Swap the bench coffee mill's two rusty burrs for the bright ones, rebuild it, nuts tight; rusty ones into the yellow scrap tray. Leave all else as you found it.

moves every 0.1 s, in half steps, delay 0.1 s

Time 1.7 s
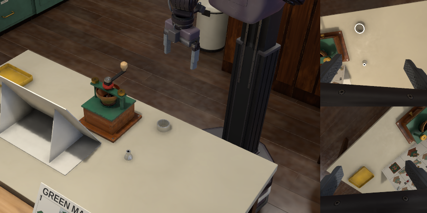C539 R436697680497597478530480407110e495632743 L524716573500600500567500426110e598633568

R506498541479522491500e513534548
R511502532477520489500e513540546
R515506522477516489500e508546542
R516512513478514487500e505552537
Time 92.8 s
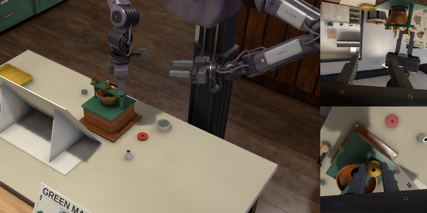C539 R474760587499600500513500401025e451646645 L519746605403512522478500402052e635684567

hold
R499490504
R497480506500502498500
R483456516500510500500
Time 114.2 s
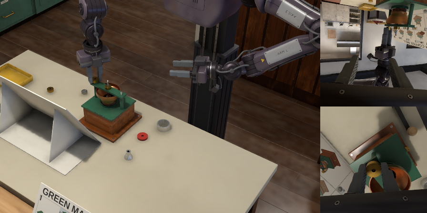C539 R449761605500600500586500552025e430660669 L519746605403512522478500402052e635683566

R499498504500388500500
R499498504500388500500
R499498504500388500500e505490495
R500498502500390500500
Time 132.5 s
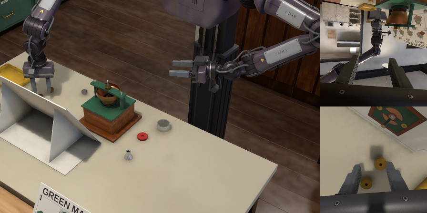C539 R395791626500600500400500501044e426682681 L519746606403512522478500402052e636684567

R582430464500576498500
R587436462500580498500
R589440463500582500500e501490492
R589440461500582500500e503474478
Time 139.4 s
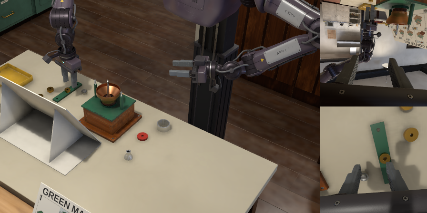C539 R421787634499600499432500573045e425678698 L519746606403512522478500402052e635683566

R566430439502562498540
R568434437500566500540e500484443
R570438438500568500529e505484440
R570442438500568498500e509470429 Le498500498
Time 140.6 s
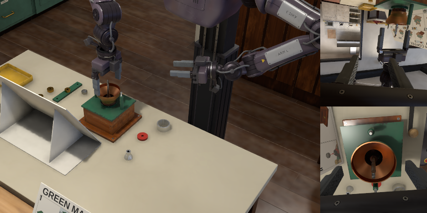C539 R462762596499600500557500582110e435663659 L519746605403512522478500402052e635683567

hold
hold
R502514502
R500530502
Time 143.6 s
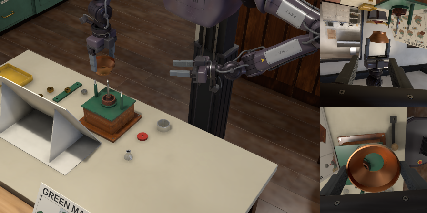C539 R455751615500600500558500582089e429653679 L519746606403512522478500402052e635683567

R428578520
R430582508
R436586498e494554489
R444592494e497558477
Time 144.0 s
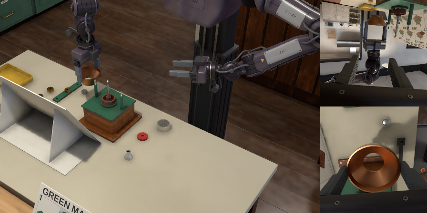C539 R440769620501600500557499582089e426662683 L519746605403512522478500402052e635683567

R457594491
R477580494
R492562497
R500540498
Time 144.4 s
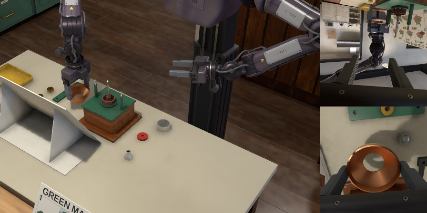C539 R430789619501600500557499582089e426674678 L519746605403512522478500402052e635683567

R504522501500500502521
R502508502
hold
hold
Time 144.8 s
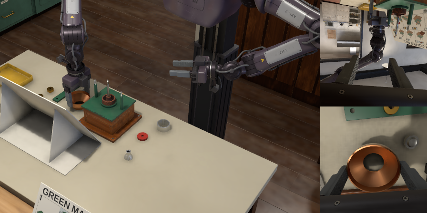C539 R430795619500600500557500582089e427678676 L519746606403512522478500402052e635683567

hold
R502498500
hold
hold
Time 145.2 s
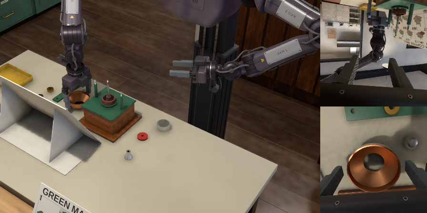C539 R430795619500600500558500582110e427678676 L519746605403512522478500402052e635683567

hold
R502470502500498500500
R504440499500494500460
R516418490503478507460
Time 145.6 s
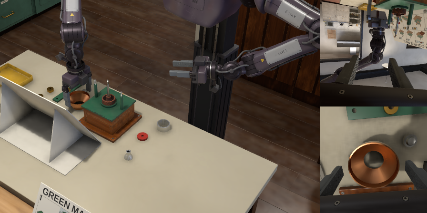C539 R430791618500600500557500582110e427676676 L519746605403512522478500402052e635684567

R531408484506460513460e510438475
R542404474508444517500
R549408469509434522500
R554412464504426525467
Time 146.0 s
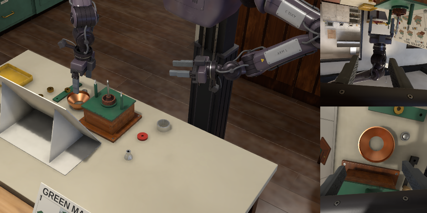C539 R437771614489599502526501597092e428664674 L519746606403512522478500402052e635684567

R556418462502420527500
R558426462498418528500e534440465
R560434463492418527500e532444476
R558448462486416524500e521456495
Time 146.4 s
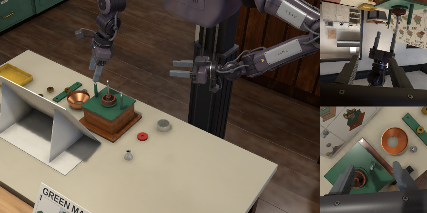C539 R450754605470595489465500594066e435650665 L519746605403512522478500402052e635684567

R556464462485420522500
R545496470485436516500
R531528480488456510500
R515552492493478503500
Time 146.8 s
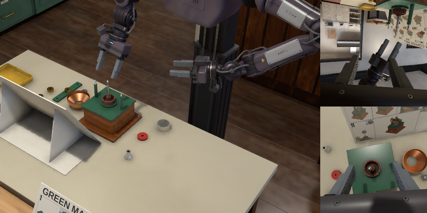C539 R461749597470588462422500562066e438644664 L519746606403512522478500402052e635684567

R504562499498492500500
R500566502e486560486
R499566504e486568488
R499556504e486562496
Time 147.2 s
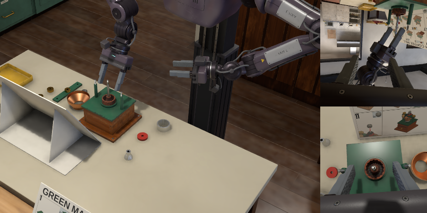C539 R462763596471587459418500557066e436654661 L519746605403512522478500402052e635684567

R499540504e487552504
R499520504e491532505
hold
R502498502
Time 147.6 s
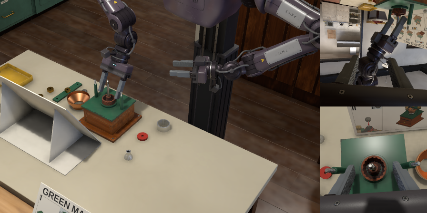C539 R462771596471587459418500557066e433664661 L519746605403512522478500402052e635683567

hold
R500500502
R500514502
R500526502
R500524502
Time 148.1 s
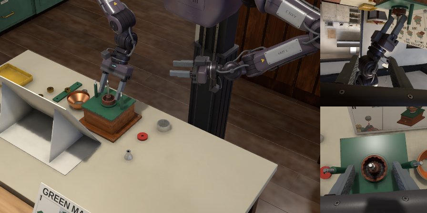C539 R462773596472587459418500557066e433665661 L519746605403512522478500402052e635683567

R501516504e495524503
R502508502
hold
hold
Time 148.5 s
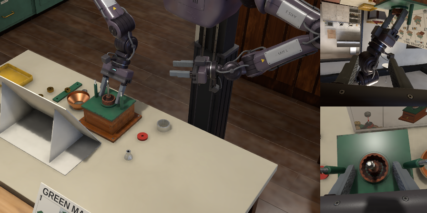C539 R462776596472587459418500557066e433670661 L519746605403512522478500402052e635684567

R500498502498500500474
hold
hold
hold
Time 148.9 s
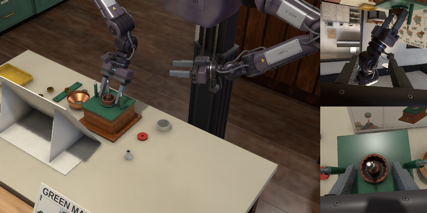C539 R462776596472586459418500557063e433669661 L519746605403512522478500402052e635684567

hold
hold
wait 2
R499468504
R499434504
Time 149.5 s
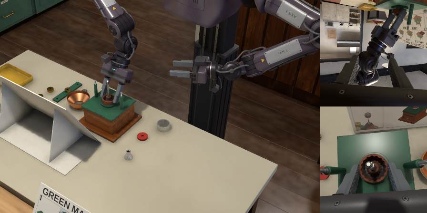C539 R462776596472586459418501557049e433669661 L519746605403512522478500402052e635684567

R502412502
R502406502
R502408502e503446519
R495418505e505448521
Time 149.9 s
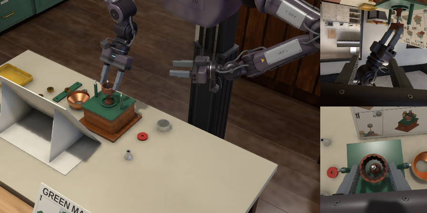C539 R462759596472586458418501557049e432660666 L519746605403512522478500402052e635684567

R475442516500502500500
R451470531500504500500
R424494547500506500500
R407506557500506500500
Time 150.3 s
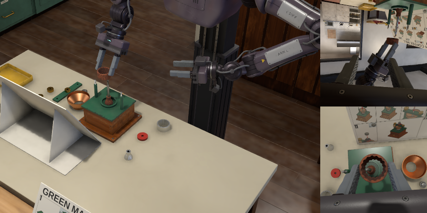C539 R457747599471587459419500558049e430653675 L519746605403512522478500402052e635684567

R402512560500506500500
R404516560500506502500
R404520558500506502500e498546605
R404520558500508500500e507554604
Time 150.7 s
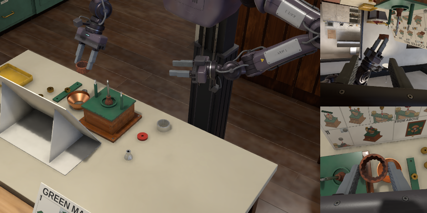C539 R436749611469587461422500562049e426658700 L519746606403512522478500402052e635683567

R404522560500508500500e514550593
R404524558500506502500e519534576
R404526558500506502500e521522562
R407526557500506500500e519522549
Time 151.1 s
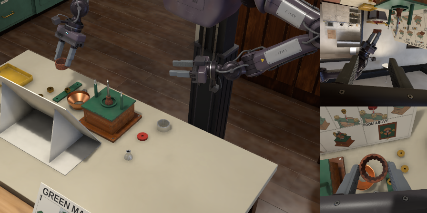C539 R414755624467587462425500566049e429669720 L519746606403512522478500402052e635684567

R408528557500506500500
R407528557500508502500
R407528557498508502500
R408532557500506500500
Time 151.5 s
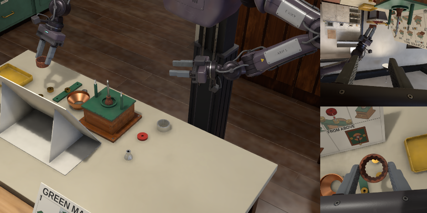C539 R393762636465587464428500570049e433673729 L519746606403512522478500402052e635684567

R411534555500506500500
R409534553500506502500
R411536553500506502500
R413540554500506500500
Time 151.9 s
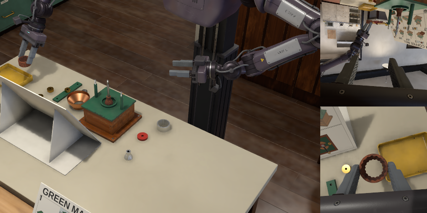C539 R372770648464587466432500573049e433675729 L519746606403512522478500402052e635684567

R415548552500506500500
R422552547500506502500
R444550536
R468544524500504502500
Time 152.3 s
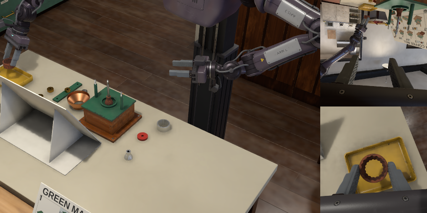C539 R353781659463587467435501576049e429678721 L519746606403512522478500402052e635684567

R488526510
hold
R504496499500500500500
hold
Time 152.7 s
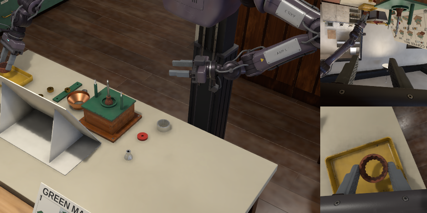C539 R348788662461586467436500577049e428682716 L518746606403512522478500402052e635683567

hold
hold
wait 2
R506494499
hold
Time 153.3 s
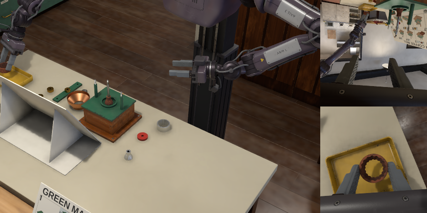C539 R348788662462586467436500577049e428682716 L519746606403512522478500402052e635684567

hold
hold
R499512504
R497528506
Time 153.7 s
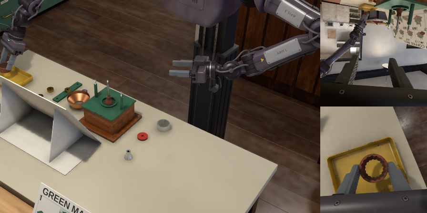C539 R348788662462586467436500577049e428682716 L519746606403512522478500402052e635684567

R497536504
R500536500
R504526501
R504514501500500500512
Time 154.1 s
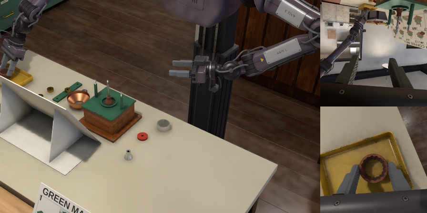C539 R347796663462587468436500576049e427687712 L518746606403512522478500402052e635684567

R502504500
hold
hold
R504498501
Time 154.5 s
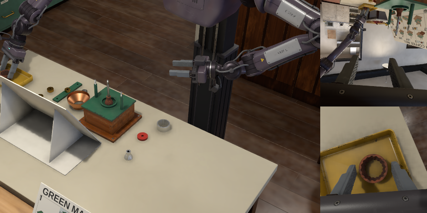C539 R347798663462587467436501577061e427688710 L519746606403512522478500402052e635683567

hold
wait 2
R509468497
R517440492500498500473
R544428476
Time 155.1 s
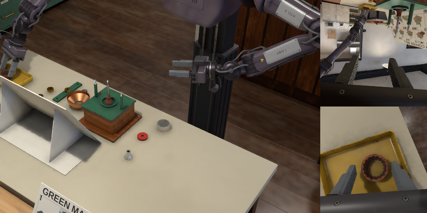C539 R348793662462587467436500576061e427687712 L518746606403512522478500402052e635684567

R573430460500496500500
R589434449500494500500
R595444446500494500500
R595450444500494500500
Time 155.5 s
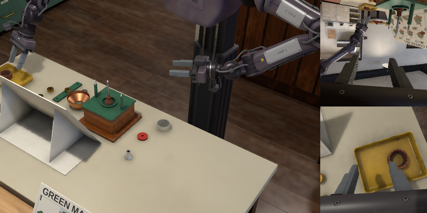C539 R364779654463586466433500574046e430678724 L519746606403512522478500402052e635684567

R598454442500492500500
R598458442500492498500
R599460444500494498500e497490495
R600460442500494500500e492488489
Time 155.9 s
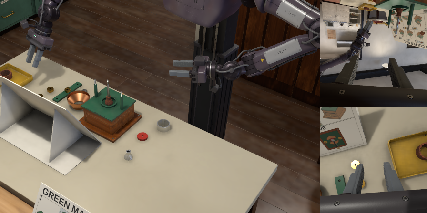C539 R384769641465586464429500571034e433676730 L519746606403512522478500402052e635684567

R600462442500494500500e487490478
R600466442500494500500e483490467
R599466444500494500500
R600466442500492498500
